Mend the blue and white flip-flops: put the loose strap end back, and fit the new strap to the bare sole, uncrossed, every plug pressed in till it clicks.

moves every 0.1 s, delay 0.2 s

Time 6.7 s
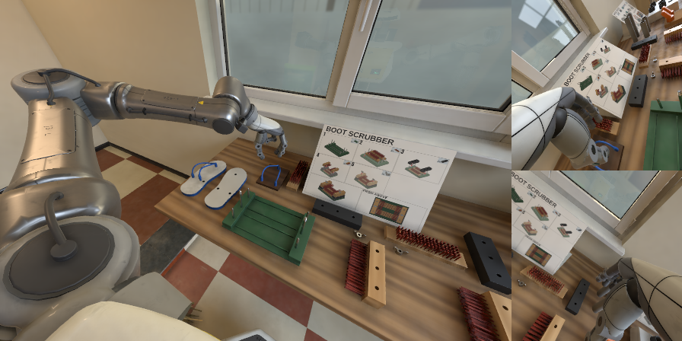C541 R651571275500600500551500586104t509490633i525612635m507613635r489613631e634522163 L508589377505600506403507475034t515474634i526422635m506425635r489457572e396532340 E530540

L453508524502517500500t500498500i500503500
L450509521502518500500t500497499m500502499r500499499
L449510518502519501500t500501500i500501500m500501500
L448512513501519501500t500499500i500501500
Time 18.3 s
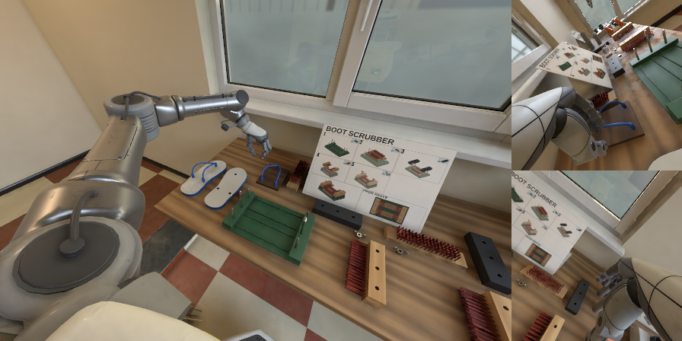C541 R651571275500600500551500586104t509490633i525612635m507613635r489613631e634522163 L508616414505600501403505524022t515469634i526430635m507430635r489457571e427549358 E530540

L540502510500494501500
L533505508500495500500
L520510505500497500500e526507503
L509513502e515506501
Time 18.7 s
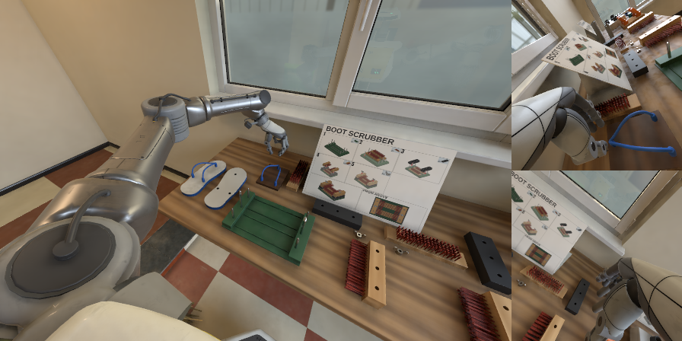C541 R651571275500600500551500586104t509490633i525612635m507613635r489613631e634522163 L526617419504600499401504516022t515469634i526430635m507430635r489457571e444552361 E530540

L502509500
hold
hold
hold
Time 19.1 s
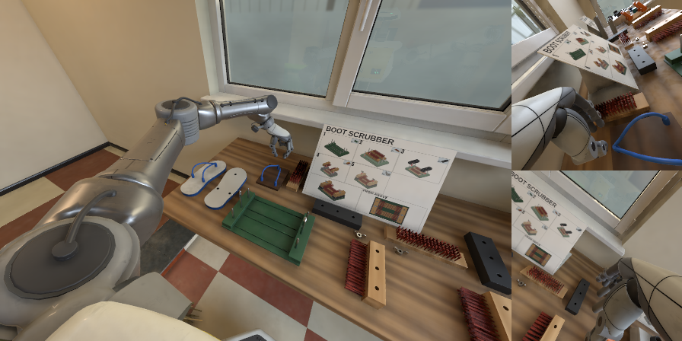C541 R651571275500600500551500586104t509490633i525612635m507613635r489613631e634522163 L529621419503600499401503516022t515469634i526430635m507430635r489457571e448554362 E530540

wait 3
L498499500
hold
L499499499
hold
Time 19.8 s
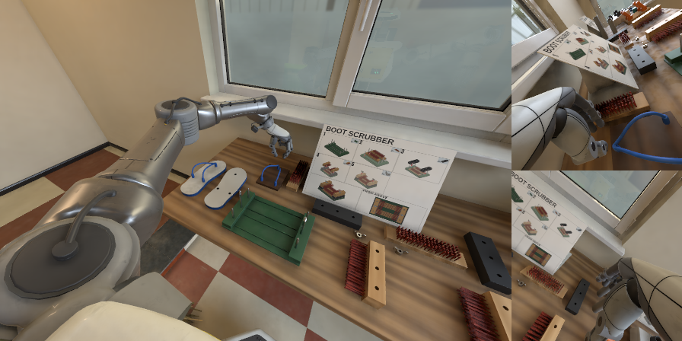C541 R651571275500600500551500586104t509490633i525612635m507613635r489613631e634522163 L528621420503600500401503516022t515469634i526430635m507430635r489457571e447554362 E530540

L499501499
L498510499
L498520499
L498527499
L498528499
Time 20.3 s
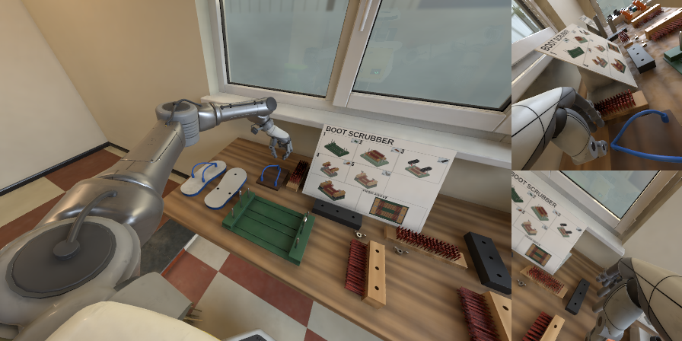C541 R651571275500600500551500586104t509490633i525612635m507613635r489613631e634522163 L528625420503600499401503516022t515469634i526430635m507430635r489457571e448557362 E530540

L498526499500499500500
L498520499
L499511499e506506499
Le506500500
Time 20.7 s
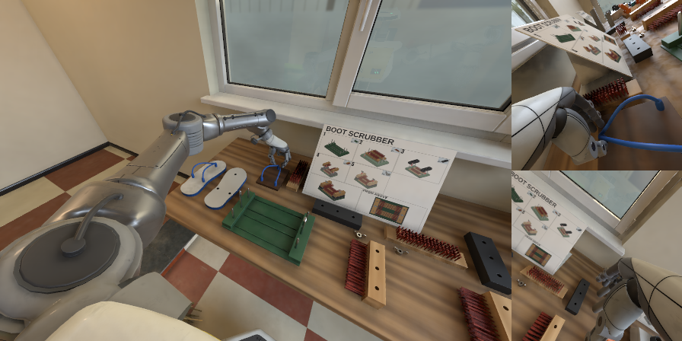C541 R651571275500600500551500586104t509490633i525612635m507613635r489613631e634522163 L528637420503600499401503515022t515469634i526430635m507430635r489457571e449563361 E530540

hold
hold
Lt500499500i500502500m500502500
Lt501496500i500505500m500505500
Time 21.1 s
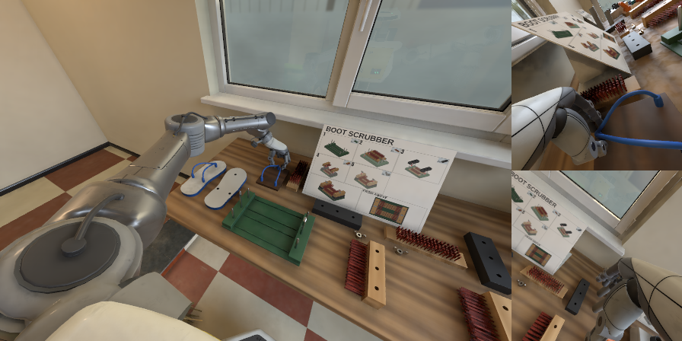C541 R651571275500600500551500586104t509490633i525612635m507613635r489613631e634522163 L528638420503600499401503515022t515469634i526430635m507430635r489457571e450563361 E530540

Li500505500m500505500
Lt501496500i500505500m500505500
Lt500497500i500505500m500505500
Lt500497501i500505500m500505500
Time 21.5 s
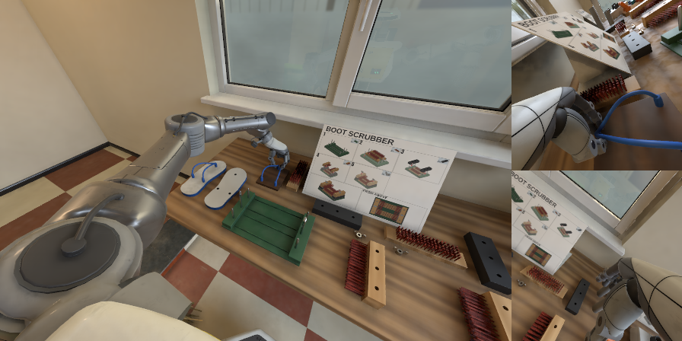C541 R651571275500600500551500586104t509490633i525612635m507613635r489613631e634522163 L528638420503600499401503515012t516464634i526436636m507436635r489457571e450563361 E530540

Lt500497501i500506500m500505500
Lt501495500i500506500m500501500
Lt501493499i500507499
Lt501496499m500502499
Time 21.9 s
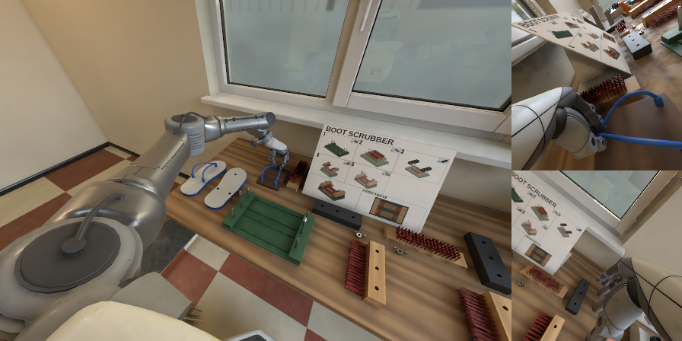C541 R651571275500600500551500586104t509490633i525612635m507613635r489613631e634522163 L528638420503600499401503515008t516464635i526440637m507439636r489457571e450563361 E530540

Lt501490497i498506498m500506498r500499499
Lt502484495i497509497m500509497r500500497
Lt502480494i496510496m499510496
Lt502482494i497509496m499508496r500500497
